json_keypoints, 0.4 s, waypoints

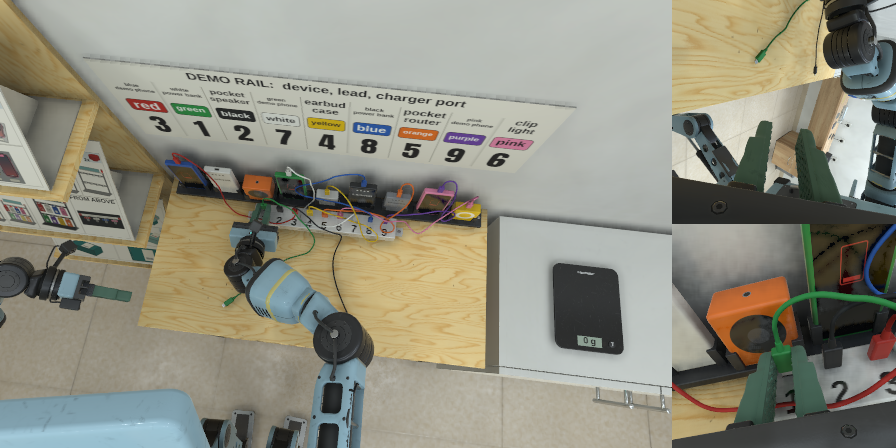R 691 -13 60, 90 0 -43, 1 -100 0, 15. L 417 227 176, -1 -86 -51, 0 -51 86, 22. Base. Camera 343 -249 1123, 30 4 -95, 12 -99 0
{"right": {"points": [582.8, -13.9, 111.4, 690.9, 4.0, 59.5, 691.0, -30.8, 59.5]}, "left": {"points": [418.2, 330.7, 236.5, 417.2, 216.5, 194.0, 417.3, 237.9, 157.5]}, "base": [0.0, 0.0, 0.000]}

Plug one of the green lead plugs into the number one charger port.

{"right": {"points": [581.9, -13.1, 102.8, 689.7, -2.9, 50.3, 689.8, -22.9, 50.4]}, "left": {"points": [418.6, 330.7, 236.2, 417.6, 216.5, 193.7, 417.6, 237.9, 157.2]}}
